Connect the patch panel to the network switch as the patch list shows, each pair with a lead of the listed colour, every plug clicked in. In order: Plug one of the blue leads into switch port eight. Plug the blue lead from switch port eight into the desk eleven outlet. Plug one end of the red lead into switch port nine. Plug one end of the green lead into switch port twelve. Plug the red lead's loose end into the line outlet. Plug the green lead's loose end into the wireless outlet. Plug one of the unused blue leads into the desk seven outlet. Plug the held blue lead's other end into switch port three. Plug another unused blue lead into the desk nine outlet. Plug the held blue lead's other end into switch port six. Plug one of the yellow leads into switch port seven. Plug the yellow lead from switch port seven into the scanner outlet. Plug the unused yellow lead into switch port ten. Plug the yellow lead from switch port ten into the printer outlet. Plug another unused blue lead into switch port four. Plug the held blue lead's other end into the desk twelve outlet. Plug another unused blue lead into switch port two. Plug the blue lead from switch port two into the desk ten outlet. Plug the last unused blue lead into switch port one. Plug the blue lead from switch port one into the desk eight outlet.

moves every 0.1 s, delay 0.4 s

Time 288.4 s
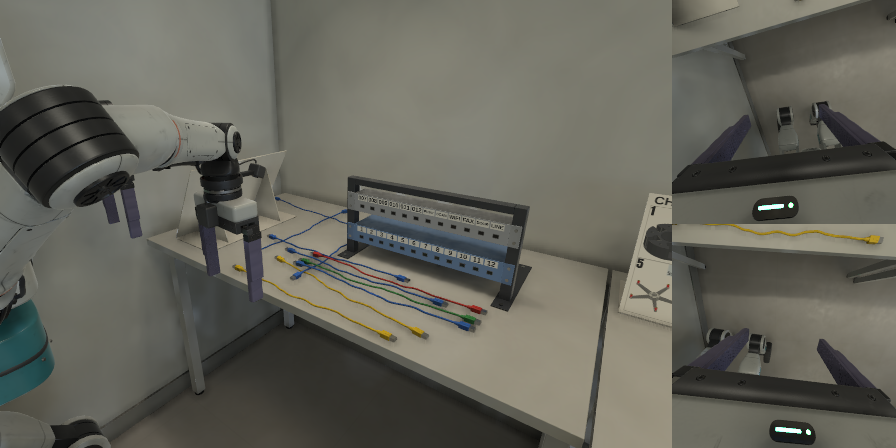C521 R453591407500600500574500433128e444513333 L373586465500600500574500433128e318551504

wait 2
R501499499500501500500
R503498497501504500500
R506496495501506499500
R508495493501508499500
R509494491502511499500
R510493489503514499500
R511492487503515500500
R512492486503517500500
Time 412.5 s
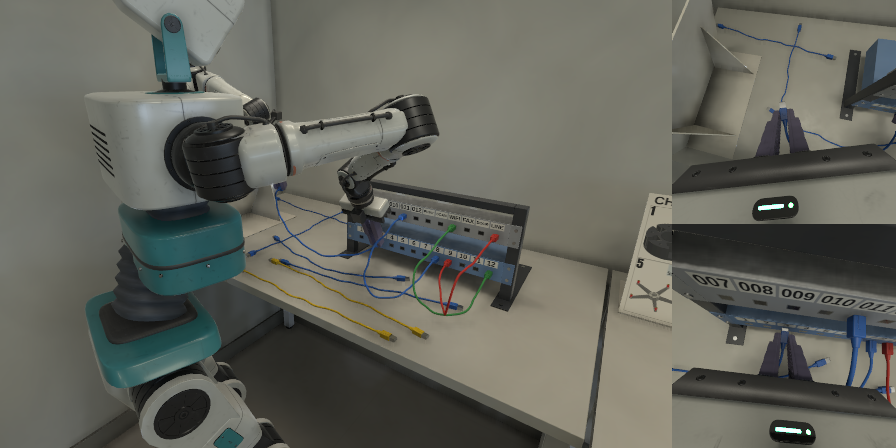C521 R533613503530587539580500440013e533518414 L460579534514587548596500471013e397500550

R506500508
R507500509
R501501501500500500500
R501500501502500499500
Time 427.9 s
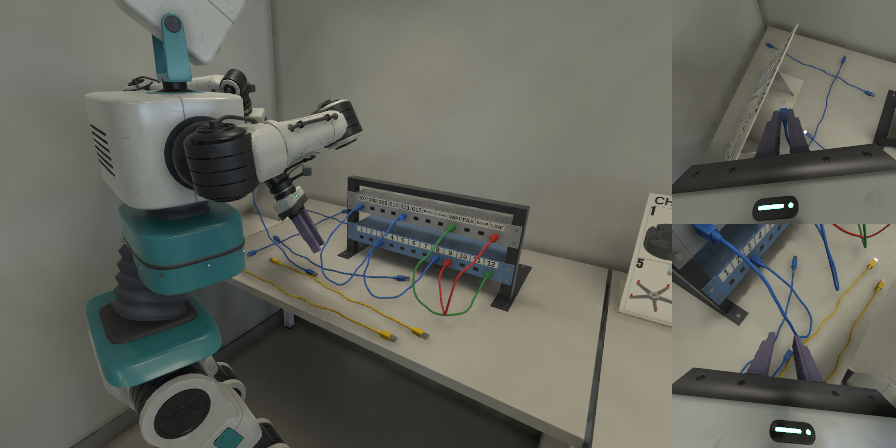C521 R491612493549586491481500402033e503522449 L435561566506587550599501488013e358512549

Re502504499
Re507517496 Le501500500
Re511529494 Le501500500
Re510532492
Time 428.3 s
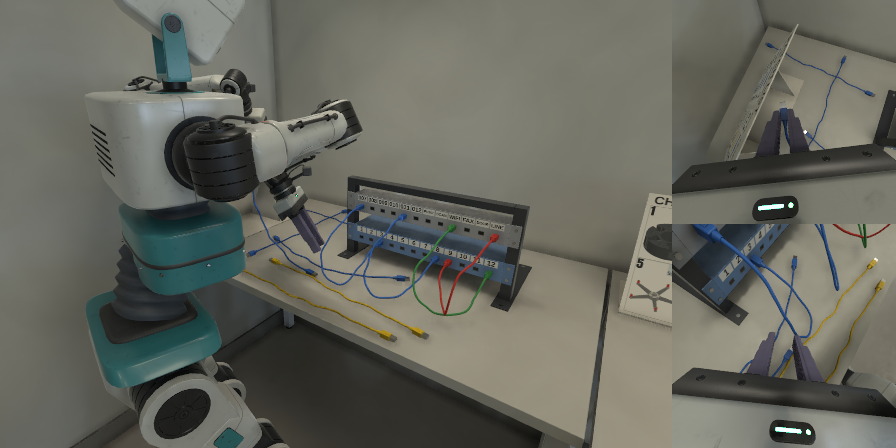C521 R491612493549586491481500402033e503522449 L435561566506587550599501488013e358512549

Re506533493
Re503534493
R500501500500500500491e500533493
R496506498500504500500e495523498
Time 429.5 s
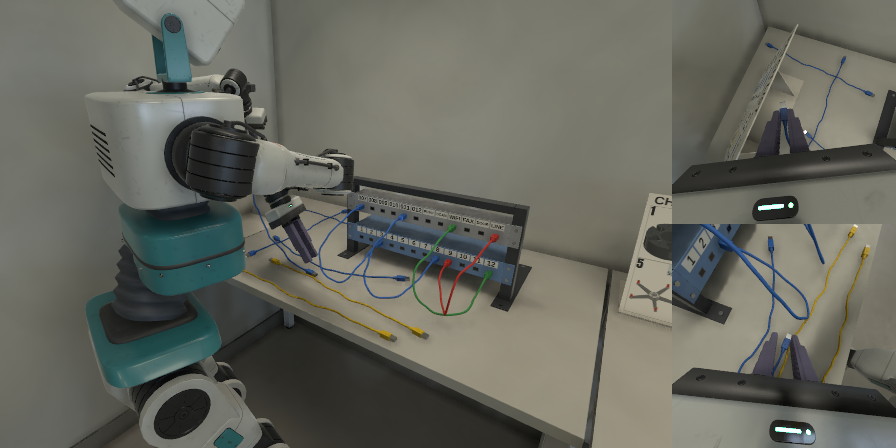C521 R484621490545586478458500409024e501547447 L435561566506587550599500488013e358512549

hold
hold
hold
hold
hold
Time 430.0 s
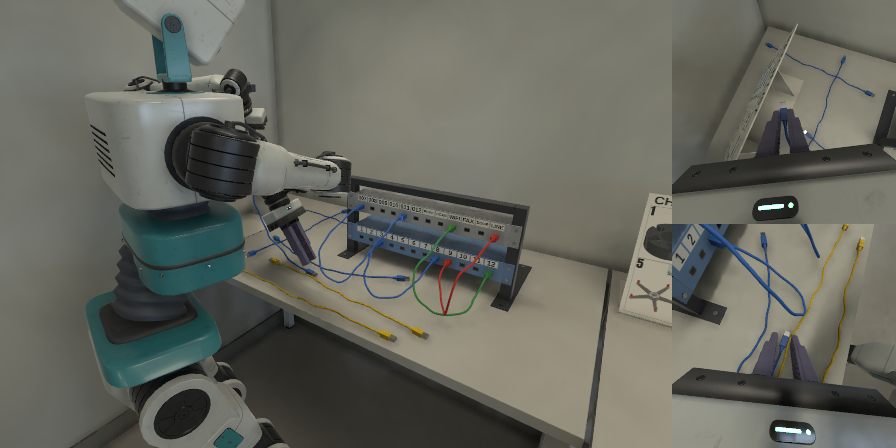C521 R484622490545586477456500410024e499549448 L435561566506587550599501488013e358512549

hold
R499501499501493500503
R499503499501487500500
R499509499500490501500
R499514499500495501500
R499510499500498500500
hold
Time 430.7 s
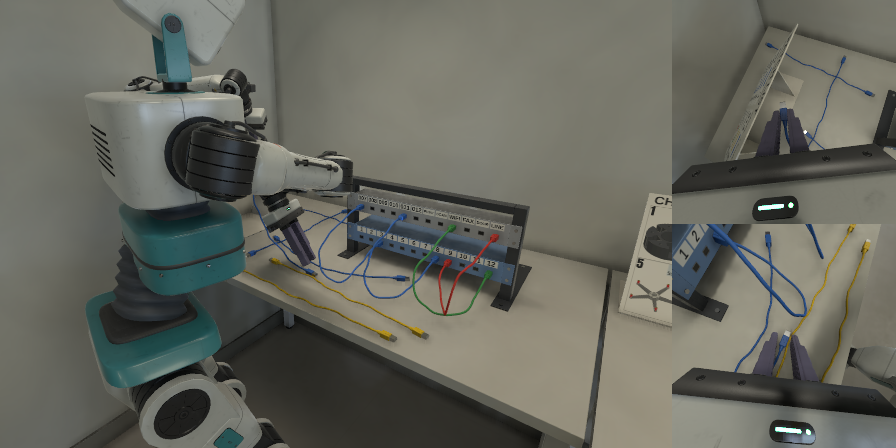C521 R484622490547587482462501407024e500548447 L435561566506587550599500488013e358512549

hold
R500500500
hold
hold
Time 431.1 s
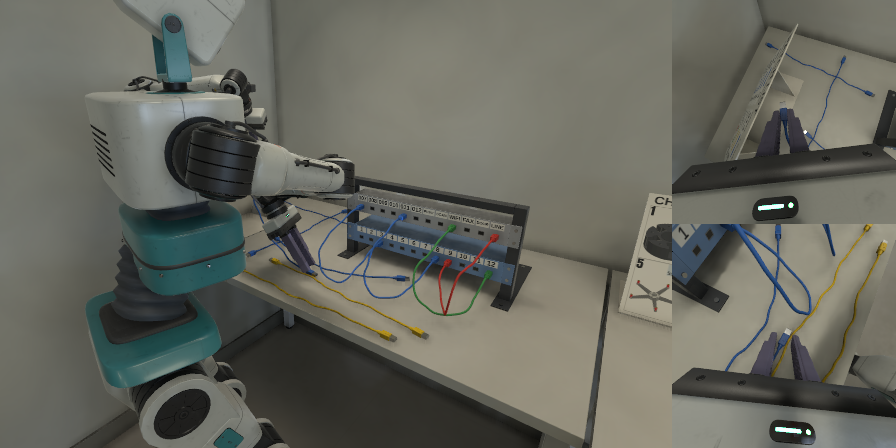C521 R483626490547587485469500405027e501550446 L435561566506587550599501488013e358512549

R500501500
R500504500
R500505500
R500505500
R500504500
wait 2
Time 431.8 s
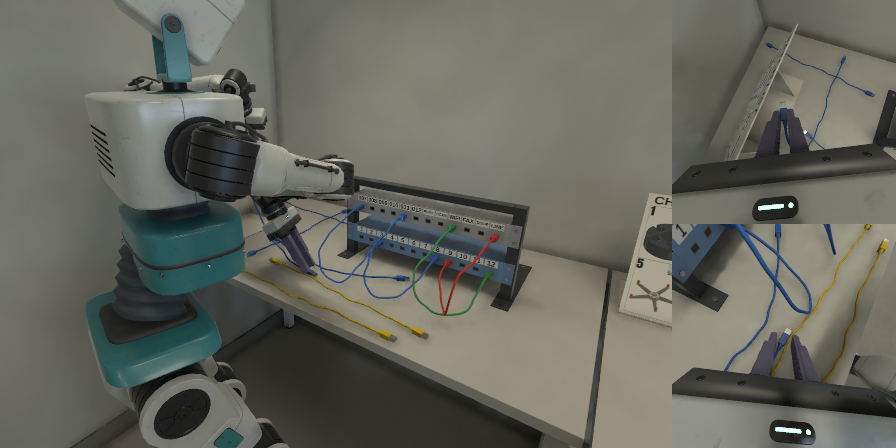C521 R483627489547587485469500405027e501550446 L435561566506587550599501488013e358512549

hold
hold
hold
R500500500500500500473
hold
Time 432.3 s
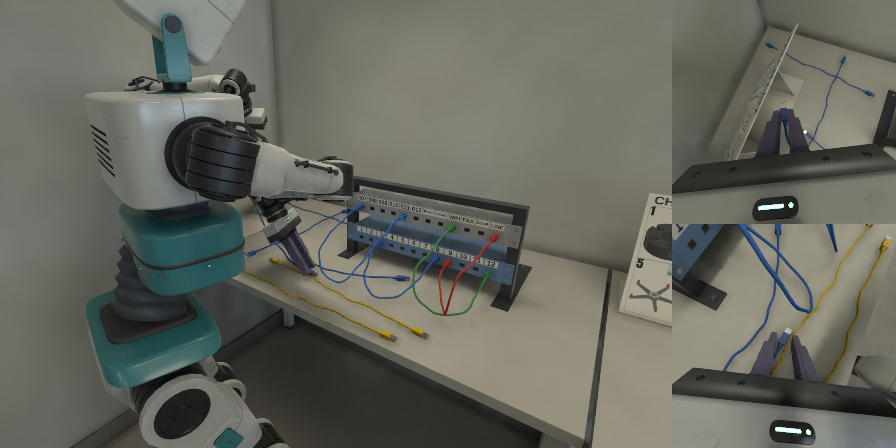C521 R483628489547587485469500405027e501551446 L435561566506587550599501488013e358512549

hold
hold
hold
hold
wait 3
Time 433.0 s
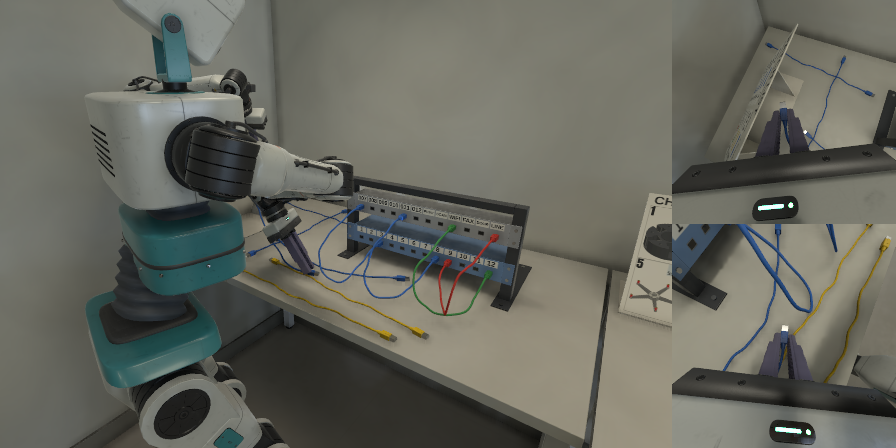C521 R483628489547587485469500405013e501551446 L435561566506587550599501488013e358512549

hold
hold
R502486500
R503470500500499500500e508479502
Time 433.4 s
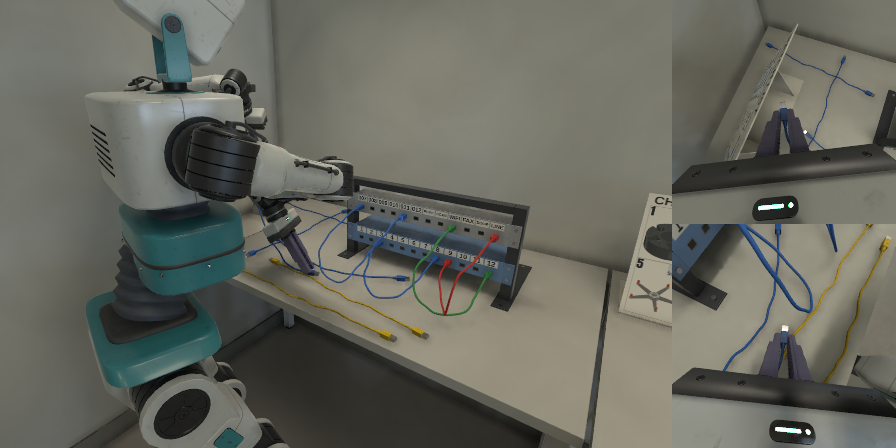C521 R483628489547587485469500405013e501551446 L435561566506587550599501488013e358512549

R505455500499496500500e512460503
R508446500499492500500e512442503 L501500499
R512442499499486500500e516438494 L503501497e501498501
R518444497499480500500e520438484 L507502493500501500500e505493501
R529452494499476500500e529448470 L514503487500503500500
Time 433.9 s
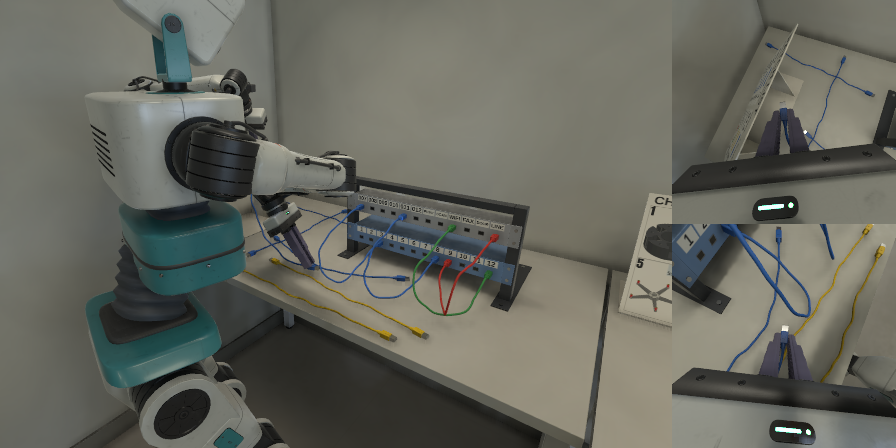C521 R484622490547587486470501405013e503546447 L435561566506587550599501488013e358512549

R541460492499473500500 L519504481500504500500
R550472489499471500500 L524507475499505500500
R553481487500471500500 L528507472499506499500
R554486487500471500500e538499427 L531507469500507500500
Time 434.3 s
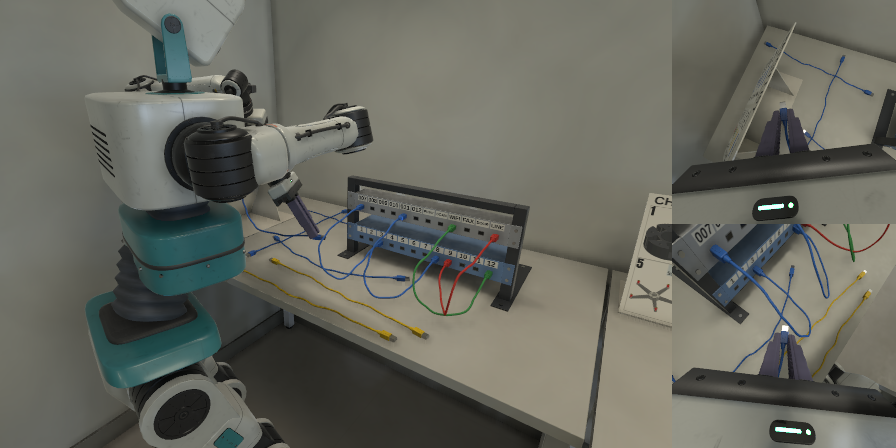C521 R489598489550587496491501400013e510520444 L436562565506587550599500487013e360511549

R555487487500471499500 L534508466500508500500
R556488487500473499500 L536509464499508500500e547483498
R556491489499475499500 L536510464499507499500e548485495
R555501495499479499500 L535509465500507499500e548489492
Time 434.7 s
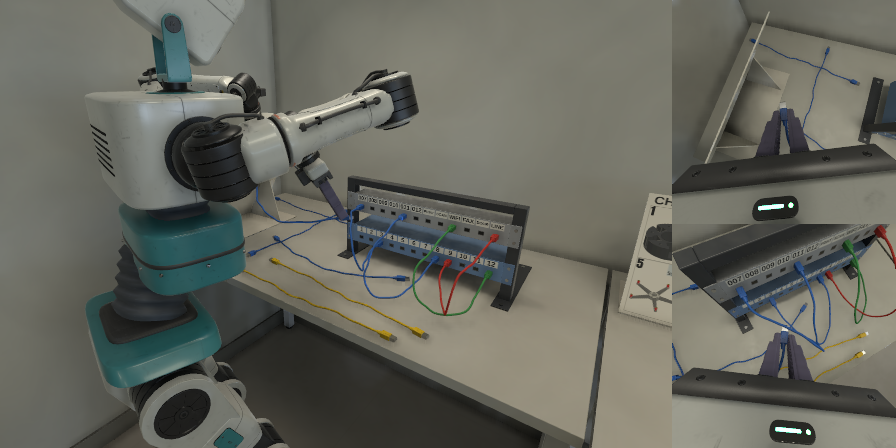C521 R510584484546587517534501406013e528508419 L446564554510587549598500480013e371505551

R551514502500484499500 L535509466500508500500e547493490
R534534504500491499500 L533508468499507500500e542495489
R516552503 L529508470499506499500
R506558502 L525507474499506499500
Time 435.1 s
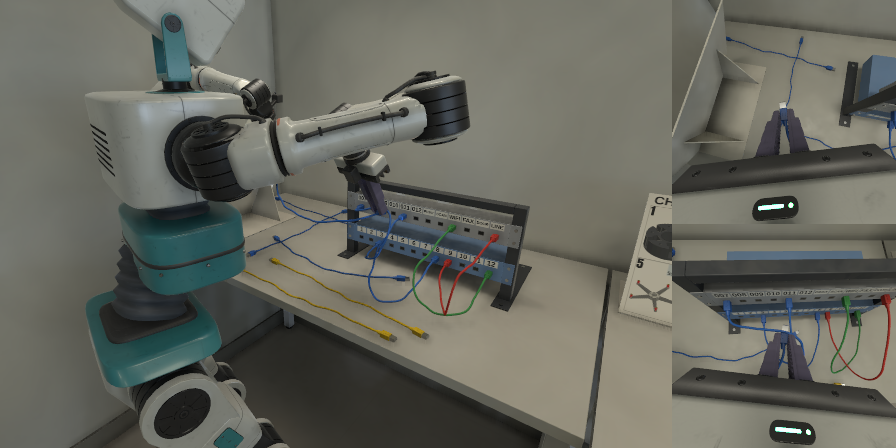C521 R534579479535587535570500428013e538510387 L462568539515587548595500470013e392497550

R503555503 L521505479500505499500
R503543506 L515503486500503500500
R504530508 L509502492500502500500
R502516506 L504501496
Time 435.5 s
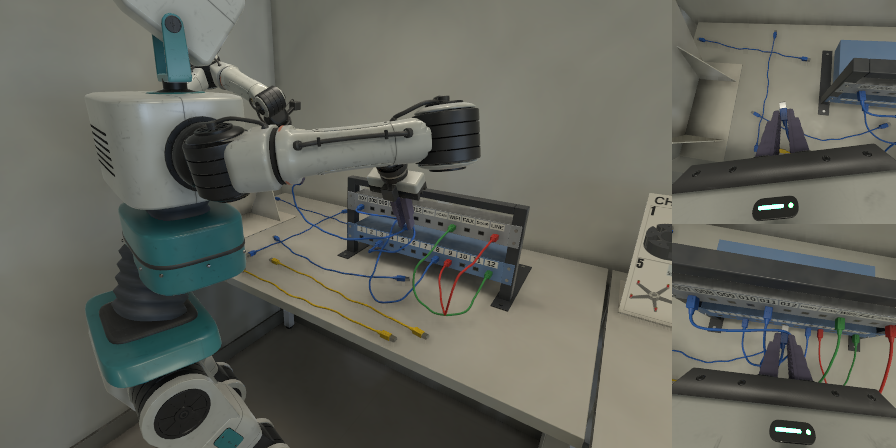C521 R549593480530587540580500440013e539519380 L476572524519587546592501460013e412495545

R501506502
hold
hold
hold
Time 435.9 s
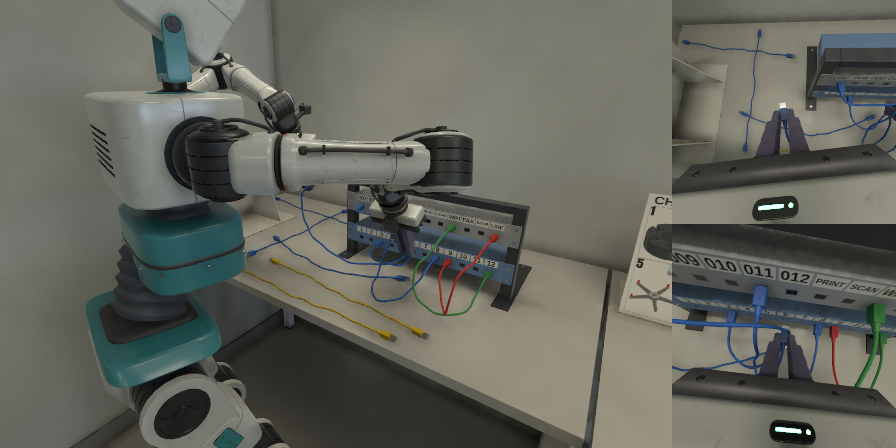C521 R551611483530586540580500440013e539529385 L483574517522587545589500455013e420495541

hold
R500498499
R497489494
R494478489
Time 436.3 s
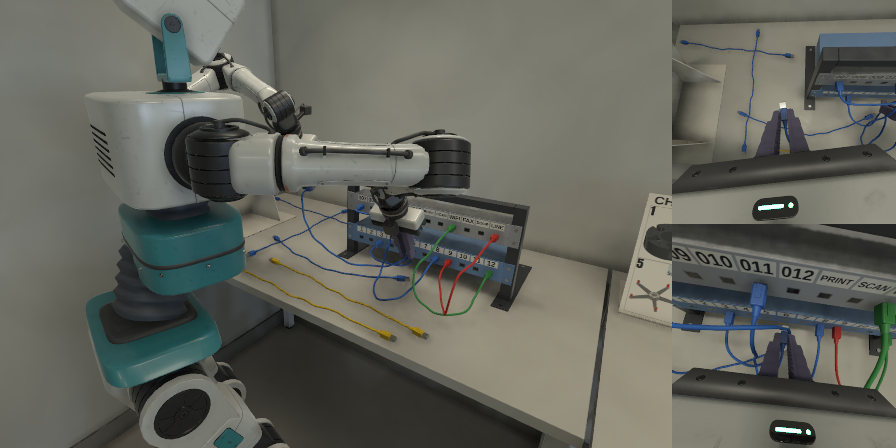C521 R552613483530587540580500440013e539529386 L483574517522587545589500455013e420495541

R492468487
R493461488
R495458491e498478486
R497457494e497477490
R497457495
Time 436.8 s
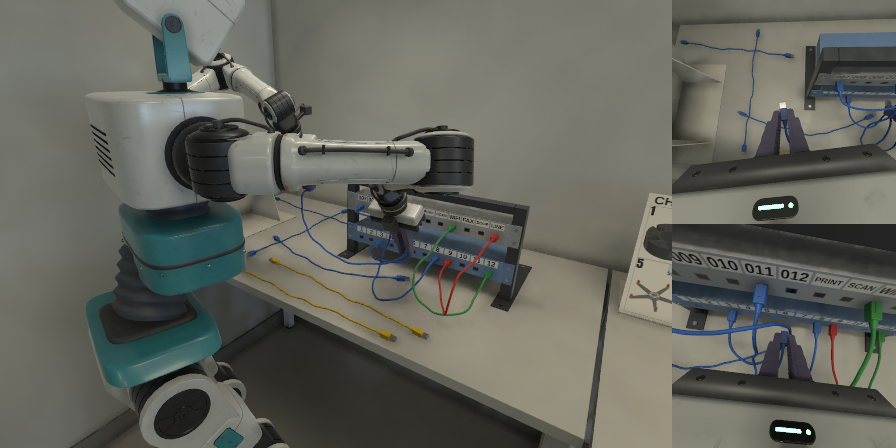C521 R550608480530586540580500440013e539527382 L483574517522587545589500455013e420495541

R498458496
R499464498
R499472498
R500484499
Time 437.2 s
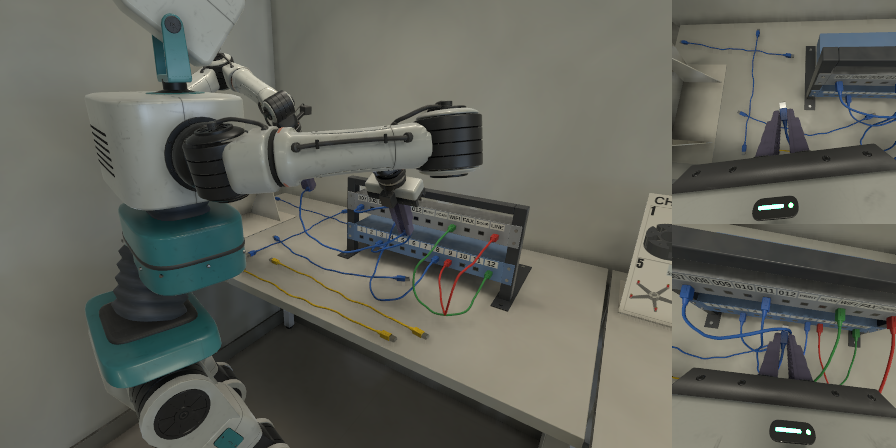C521 R548590476530586540580500440013e539518376 L483574517522587545589500455013e420495541

hold
hold
hold
hold
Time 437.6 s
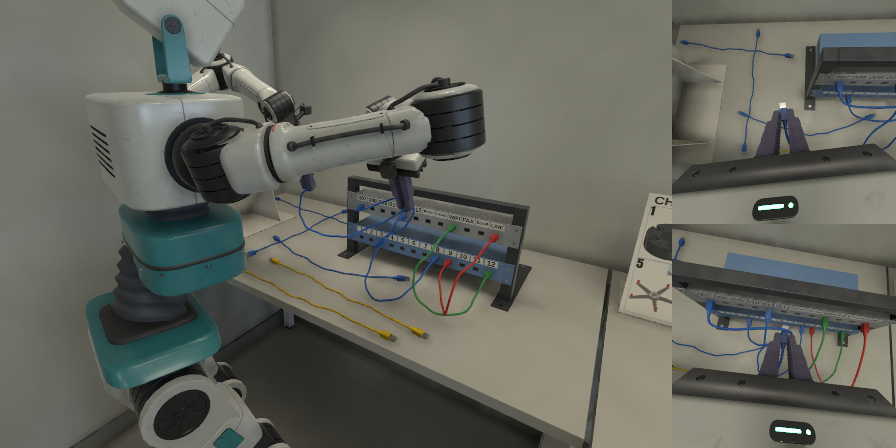C521 R547574475530587540580500440013e537512374 L483574517522587545589500455013e420495541

hold
hold
hold
hold
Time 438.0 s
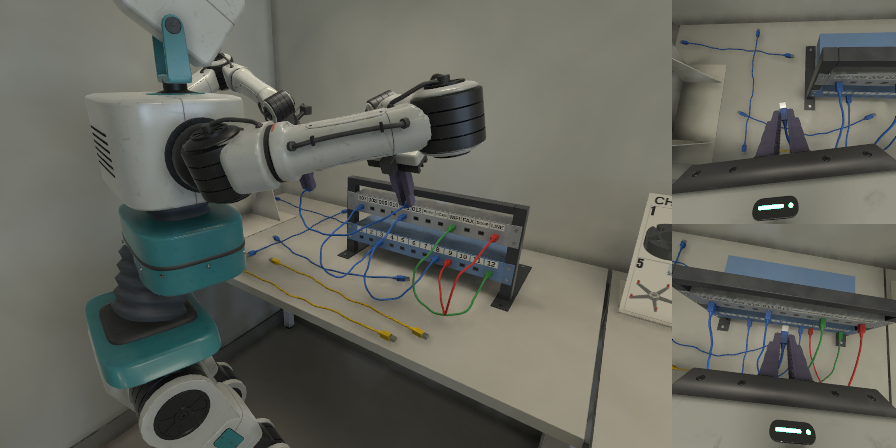C521 R547573475530587540580500440013e537511374 L483574517522587545589500455013e420495541

hold
hold
hold
hold
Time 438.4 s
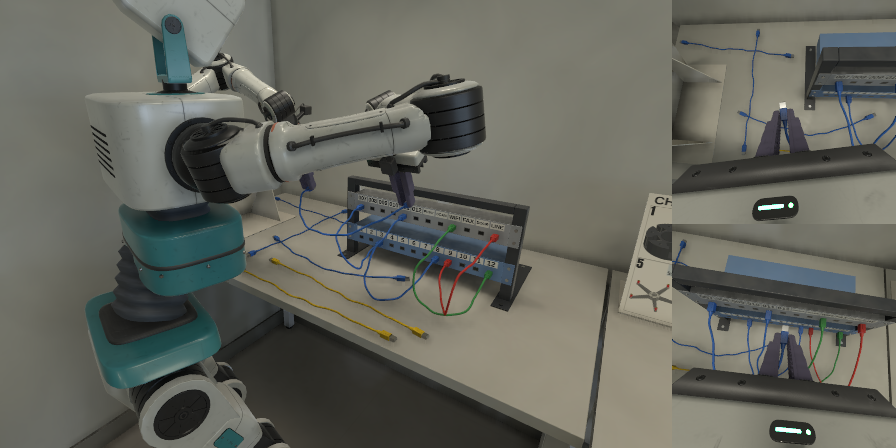C521 R547573475530587540580500440013e537511374 L483574517522587545589500455013e420495541

hold
hold
hold
hold
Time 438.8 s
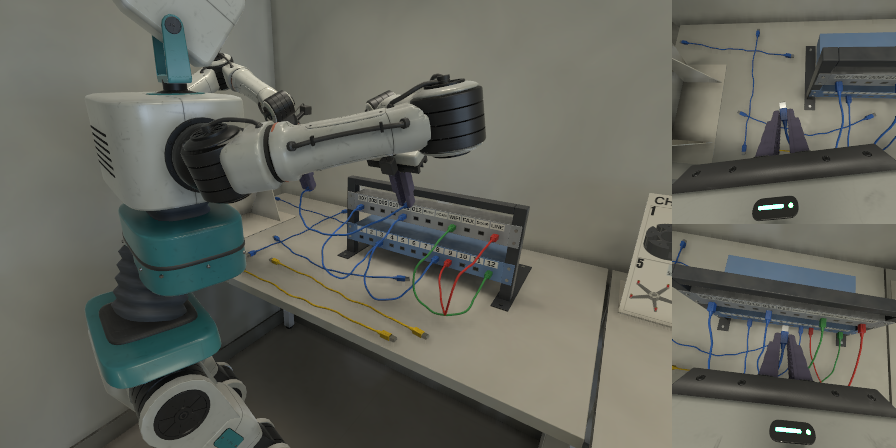C521 R547573475530587540580500440013e537511374 L483574517522587545589500455013e420495541

hold
hold
hold
hold
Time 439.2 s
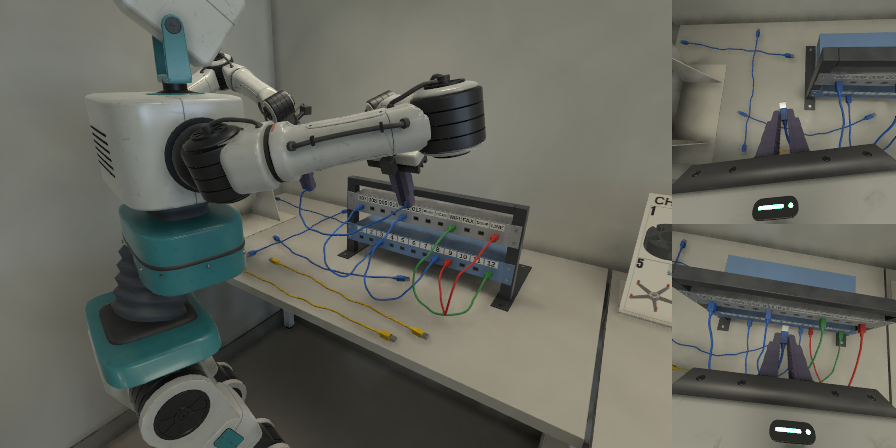C521 R547573475530587540580500440013e537511374 L483574517522587545589500455013e420495541

hold
hold
hold
hold
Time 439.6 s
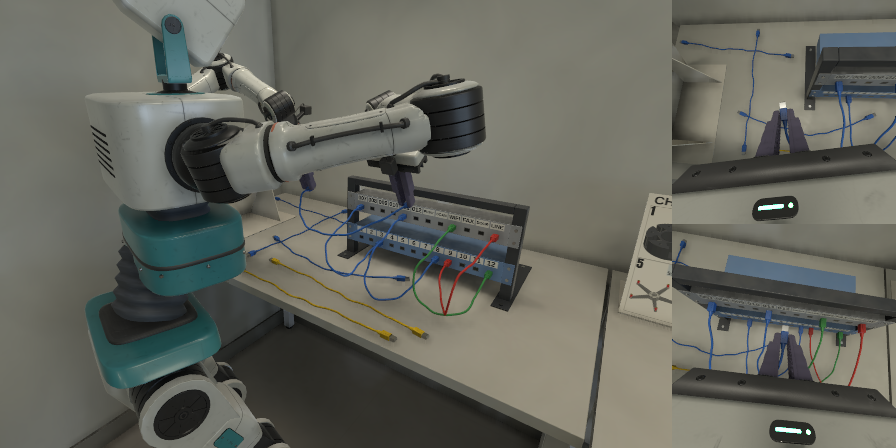C521 R547573475530587540580500440013e537511374 L483574517522587545589500455013e420495541

R501512501
R502526503
R503536505
R503542505e503514508
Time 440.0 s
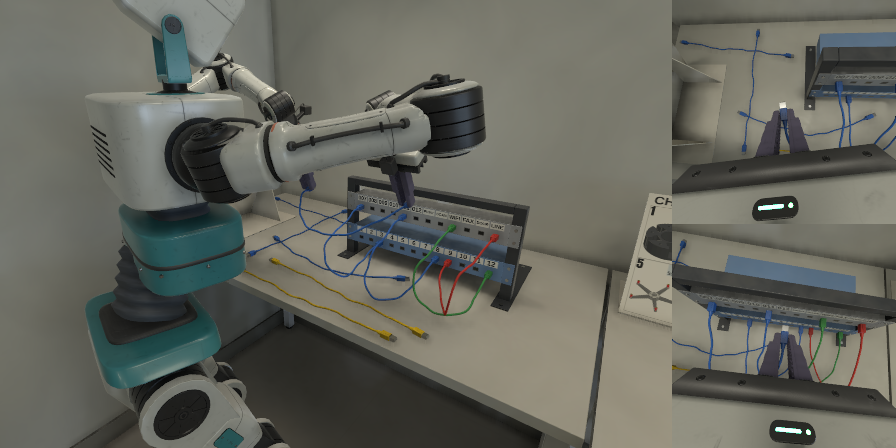C521 R547573475530587540580500440013e537511374 L483574517522587545589500455013e420495541

R503544506501499500500
R502543506
R503543507
R504541509
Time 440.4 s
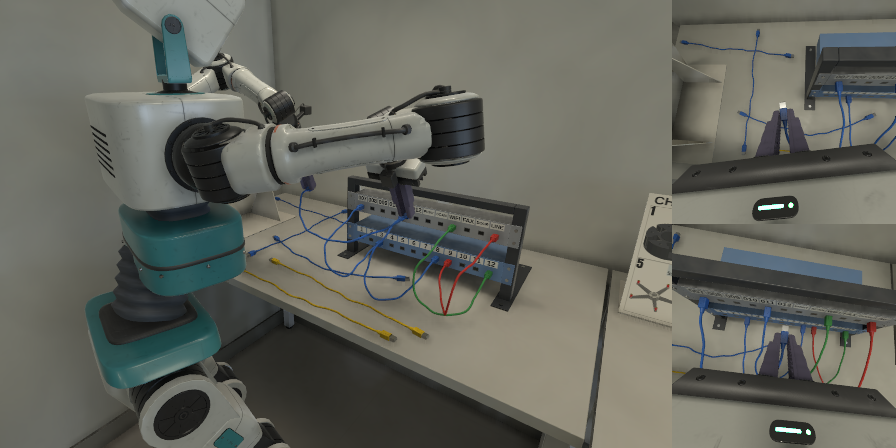C521 R548583476530587539580500440013e538515376 L483574517522587545589500455013e420495541

R506533511
R507522512
R504510508
R502502503
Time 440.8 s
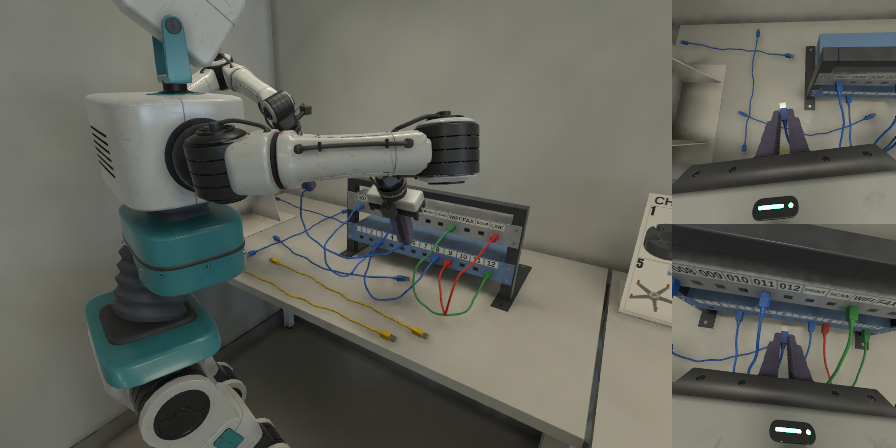C521 R549602479530587540580500440013e539524380 L483574517522587545589500455013e420495541

hold
hold
hold
R500500502
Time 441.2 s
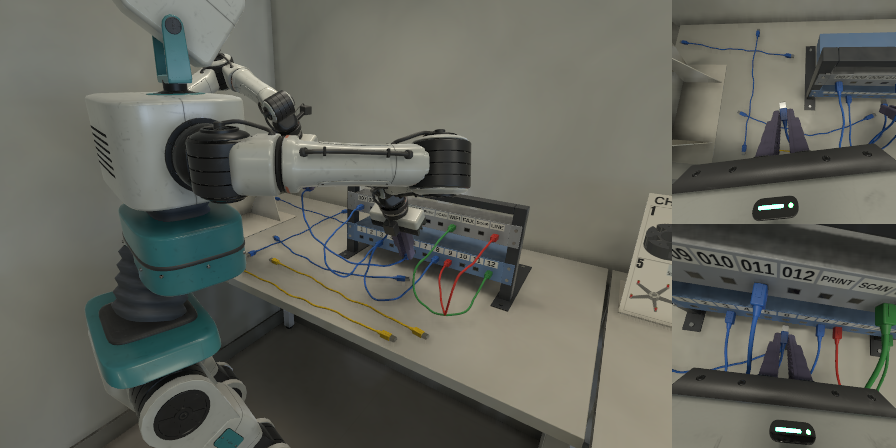C521 R551613483530587540580500440013e539529386 L483574517522587545589500455013e420495541

R501500504
R502500505
R503500505
R503500504
R503500504
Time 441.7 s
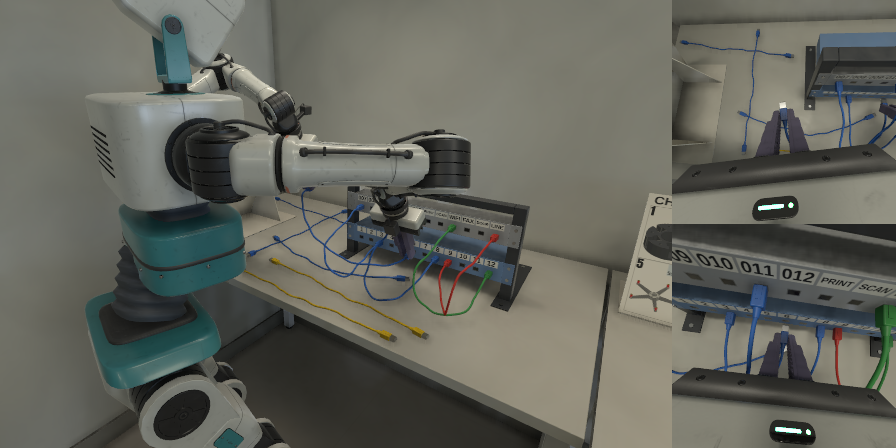C521 R552613484530586540580500440013e539529386 L483574517522587545589500455013e420495541

R503499505
R503499506
R504500507
R504500507
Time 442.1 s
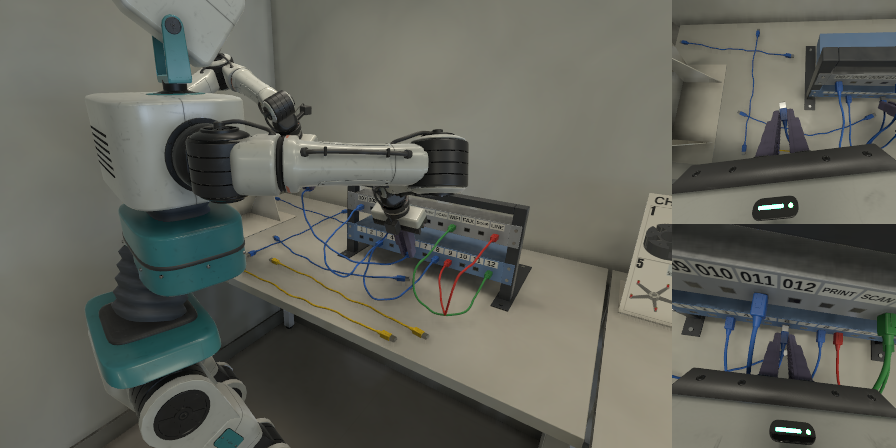C521 R553613486530587540580500440013e539529388 L483574517522587545589500455013e420495541

R504500507
R505500507
R506500508
R505500508
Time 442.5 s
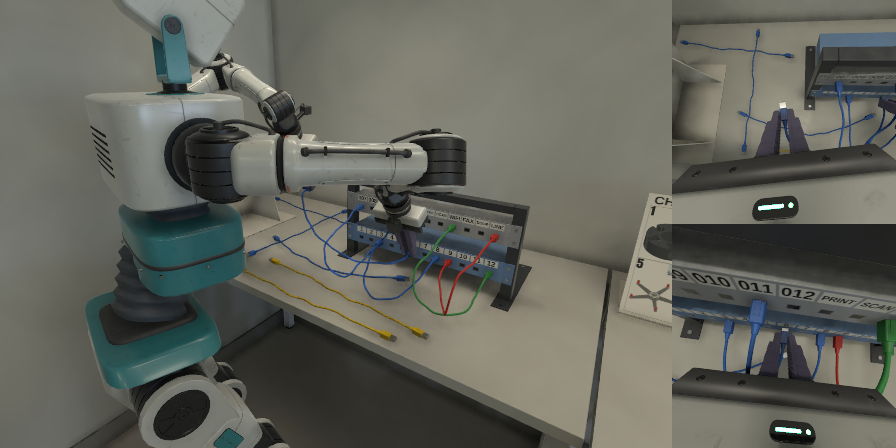C521 R554613487530587540580500440013e539529390 L483574517522587545589500455013e420495541

R505499508
R506499509
R507499510
R501501501500500500500
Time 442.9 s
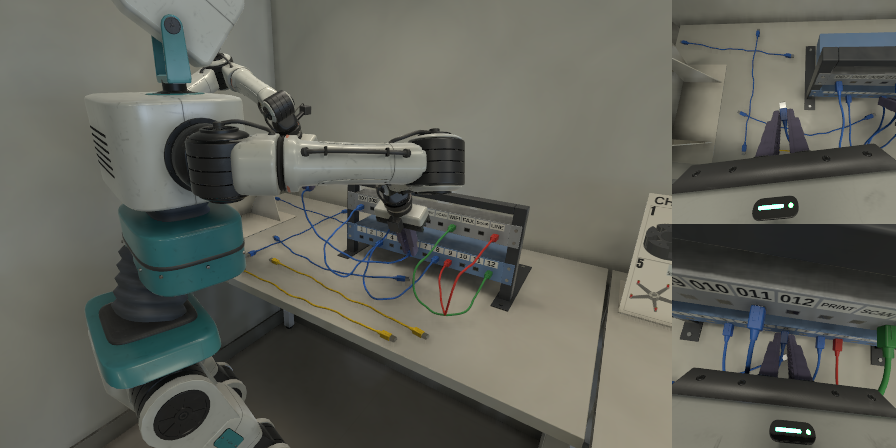C521 R555613488529587539580500440013e539529391 L483574517522586545589500455013e420495541

R501500501502500499500
hold
hold
hold
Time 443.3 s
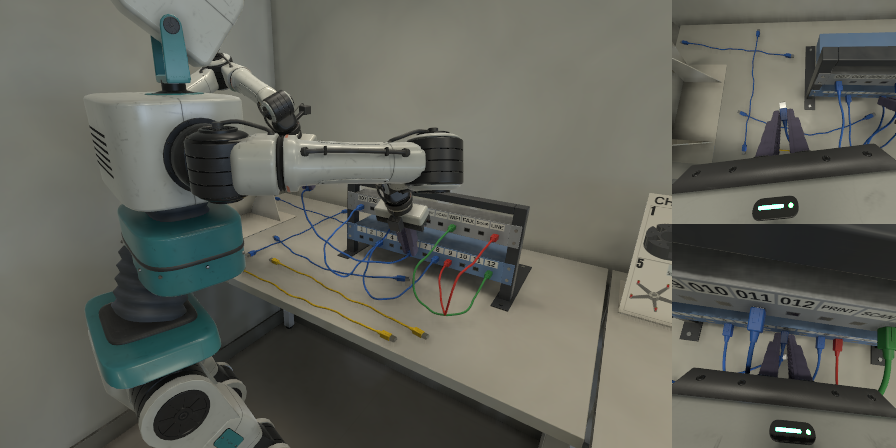C521 R555613488529588538580500440013e539529392 L483573516523586545589500455013e420495541

hold
R500499502501500499500
R500499501501500499514
R499499501501500499507
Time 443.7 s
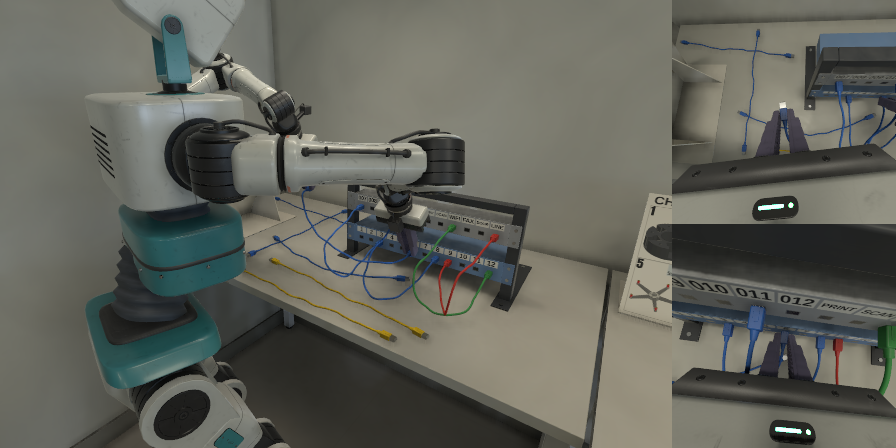C521 R555613488529587539580500440013e539530391 L483574517522587545589500455013e420495541

hold
hold
R500497500
R501487499
R500473499
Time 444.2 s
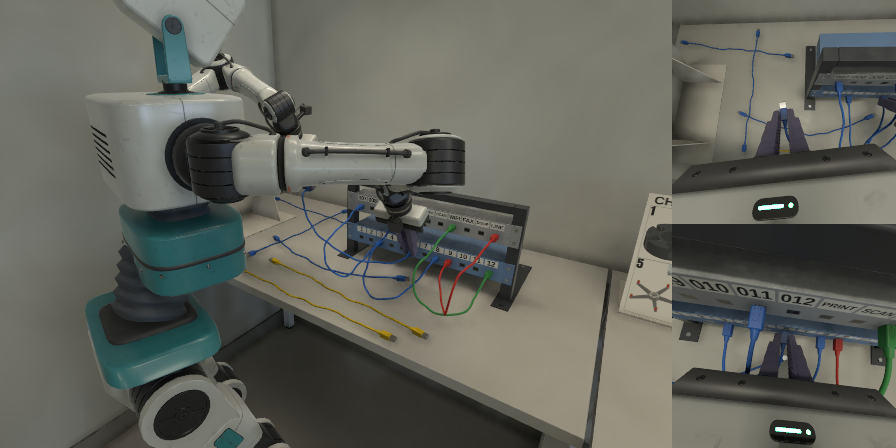C521 R555613488530587539580500440013e539530391 L483574517522587545589500455013e420495541

R499458498
R498448496
R497444493
R496447486500502501500 L502500499
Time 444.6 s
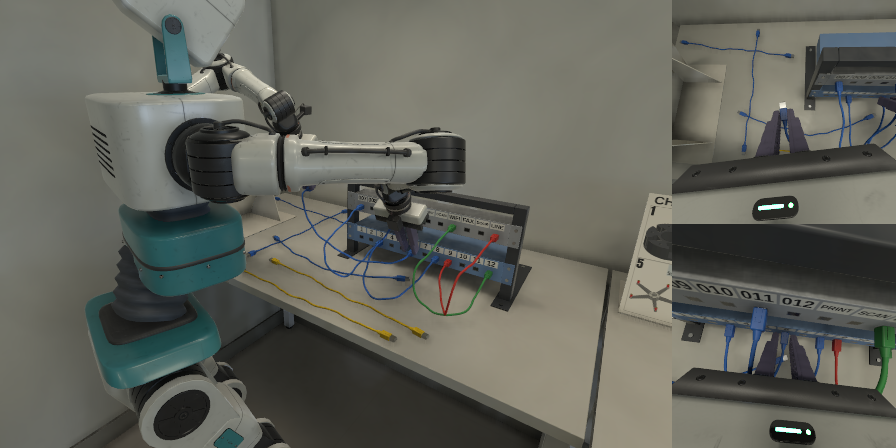C521 R555610488530587540580500440020e539528390 L483574517522587545589500455013e420495541

R494460470500506501500 L515500497
R495477453499511500500e496487463 L530501493500501500500
R502495444499515500500e495496458 L544505485500504500500
R509508442500517501503e493504457 L554509478500507499500
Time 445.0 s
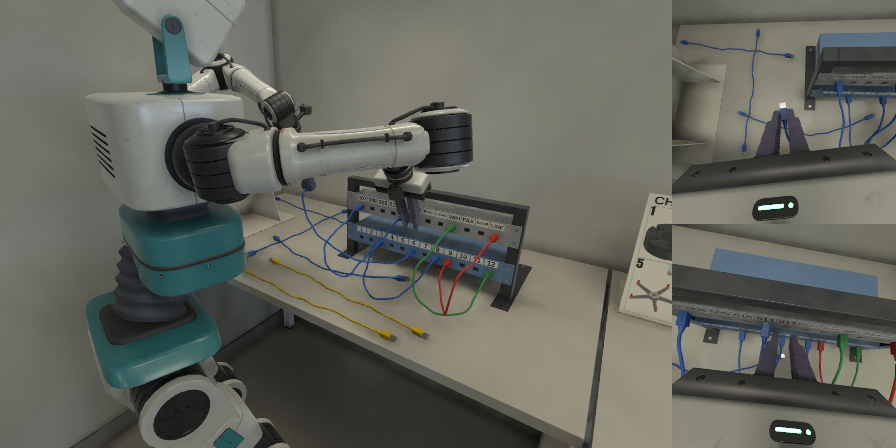C521 R554589487531586540580500440020e539519385 L483574517522587545589500455013e420495541

R514516442500518501500 L557512473500509499500
R516519443499518500500 L556513470500509499500
R515519445499517500500 L552517470500508499500
R514518450499514500500 L547520473500507499500
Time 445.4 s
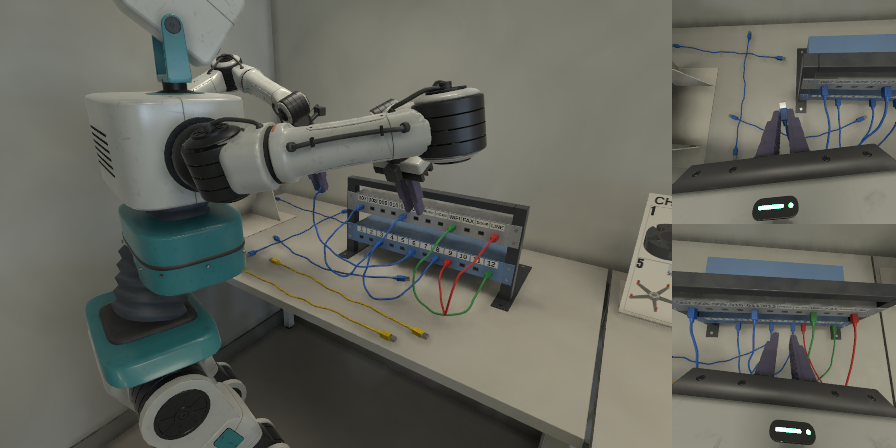C521 R552577468536586535570500429020e537513370 L495575513523587544588501453013e430497536

R511514460499510500500 L535519489
R508510472500506500500 L522516505
R503505486 L510509509
R501501496499501500500 L503503504
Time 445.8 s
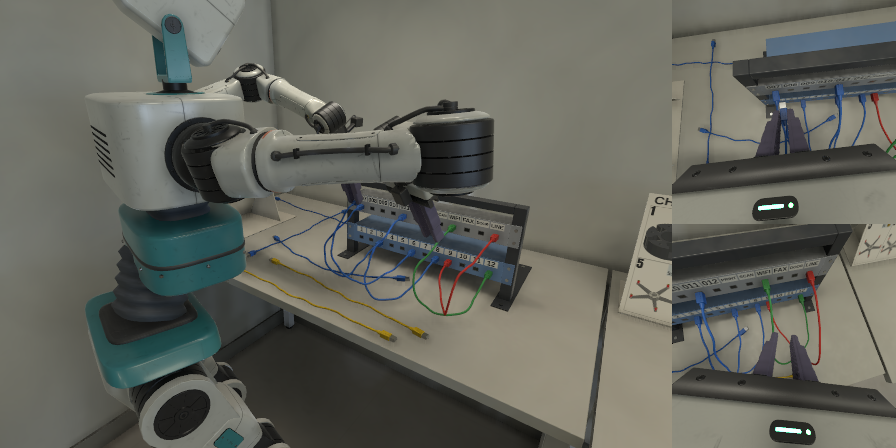C521 R558584443544586525549501413023e532519352 L519581501527587541582501443013e447504522

hold
hold
L501500501
L503500501
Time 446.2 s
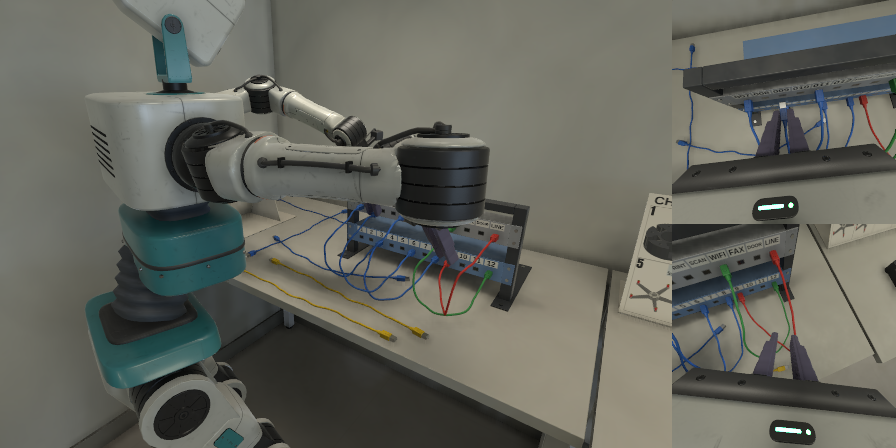C521 R562589430546586521540501408023e527523342 L530588499529587540580501440013e453510517

L505500502
L505500503
L504500504500500499500
L503500504
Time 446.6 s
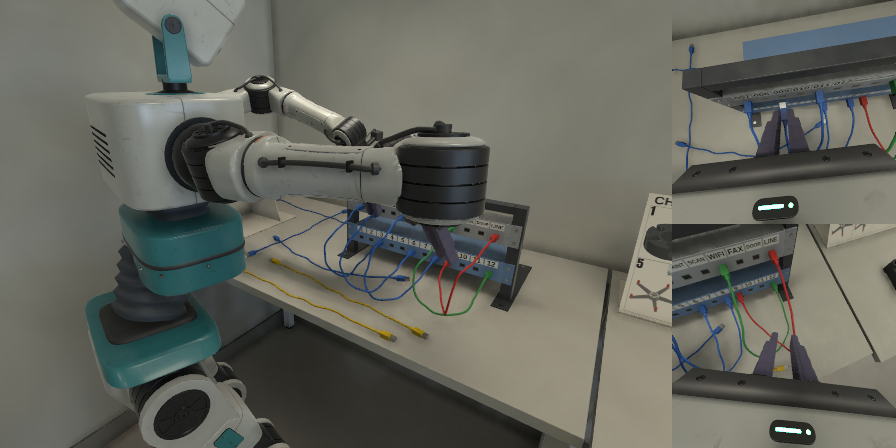C521 R562589430546587520539500408023e528522342 L530588500530587540580500440013e453510517

L503500505
L503499505
L505499507
L506499509
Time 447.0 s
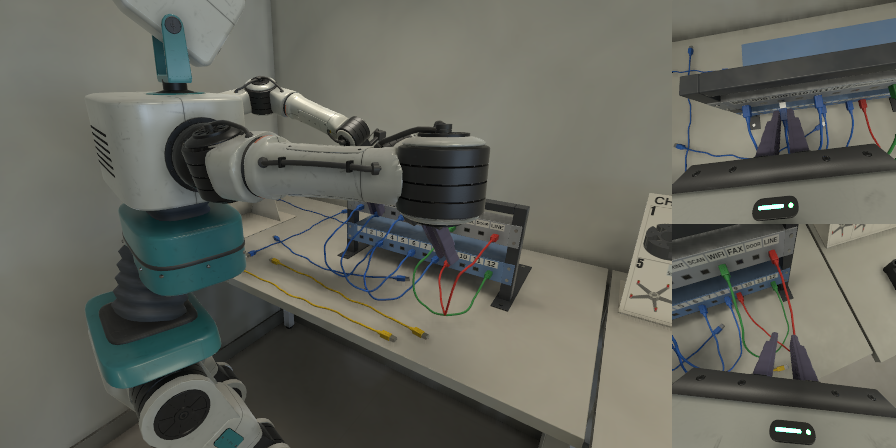C521 R562589430546587520539500408023e528522343 L532588501530587540580500440013e453511516

L507500511
L509500513
L501501501501500500500
L501500501502500498500
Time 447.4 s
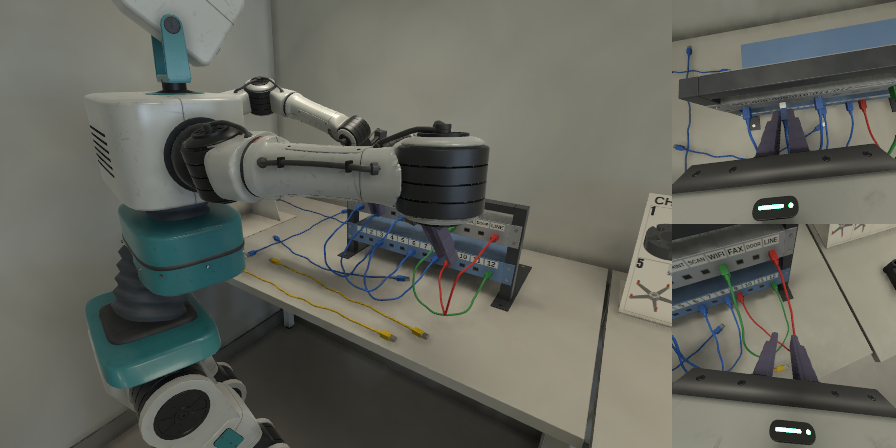C521 R562589430546587520539500408023e528522342 L533588501529587539580500440013e453511517

hold
hold
L501499503500499500500
hold
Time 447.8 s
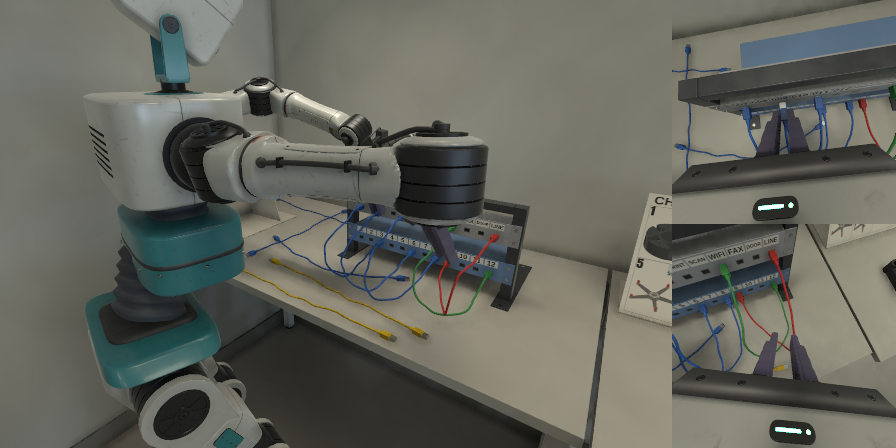C521 R562589430546587520539500408023e528522342 L533588501528588538580501440013e453511516

L501499503501499499500
L501499504
L502499504502500499500
L502499505
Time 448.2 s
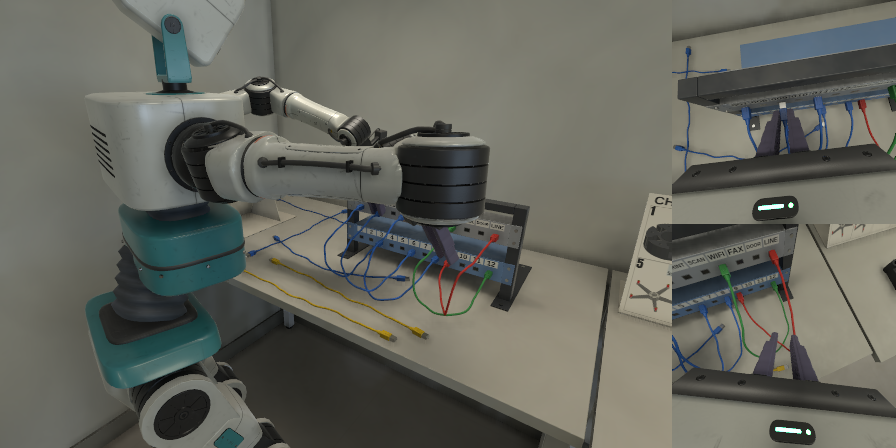C521 R562589430546587520539500408023e528522343 L533588501529587539580500440013e453511517

hold
hold
hold
hold
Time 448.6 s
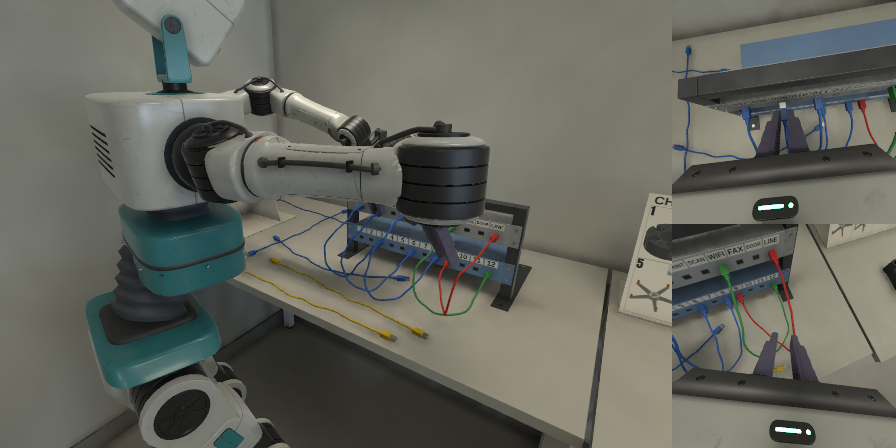C521 R562589430546587520539500408023e528522342 L533588501530587539580500440013e453511517

L502499506
L502498505
hold
L503498505
L504498504
L504499504
L503500505
L503500504
L503501504
